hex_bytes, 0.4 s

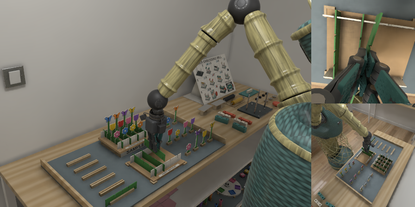R 32 721 1093, -1 100 0, 81 1 59, 2. Base. Camera 833, 2 42 91, 100 -5 0

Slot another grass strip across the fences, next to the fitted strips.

8409AE89A802812657FFF800800800
